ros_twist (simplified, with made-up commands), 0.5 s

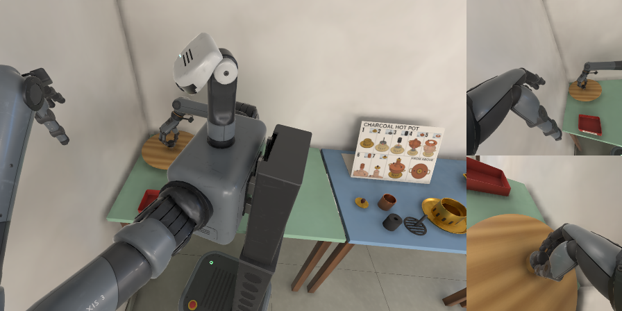R 507 -402 851, 0 -1 -100, 61 80 -1, 29, tips 16 22 123, 26 69 125, 6 68 124, -13 42 57. L 361 149 1381, 0 -33 -94, -77 61 -21, 96, tips 17 13 122, 29 -106 123, 6 -107 125, -18 -107 121. Base. Camera -117 413 1678, 23 -70 -68, -94 -35 5

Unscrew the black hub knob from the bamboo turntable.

right_twist: {linear: {x: 0.001, y: 0.001, z: -0.002}, angular: {x: 0.00, y: 0.00, z: -1.80}}
right_gripper: {position: 0.040}
right_thumb: {thumb_x: 0.000, thumb_y: -0.010, thumb_z: 0.000}
right_index: {index_x: 0.002, index_y: 0.009, index_z: 0.000}
right_middle: {middle_x: 0.000, middle_y: 0.011, middle_z: 0.000}
right_ring: {ring_x: 0.000, ring_y: -0.002, ring_z: 0.012}
left_twist: {linear: {x: 0.000, y: 0.000, z: 0.000}, angular: {x: 0.00, y: 0.00, z: 0.00}}
left_gripper: {position: 0.096}
left_thumb: {thumb_x: 0.000, thumb_y: 0.000, thumb_z: 0.000}
left_index: {index_x: 0.000, index_y: 0.000, index_z: 0.000}
left_middle: {middle_x: 0.000, middle_y: 0.000, middle_z: 0.000}
left_ring: {ring_x: 0.000, ring_y: 0.000, ring_z: 0.000}
cmd_vel: {linear: {x: 0.000, y: 0.000}, angular: {z: 0.000}}
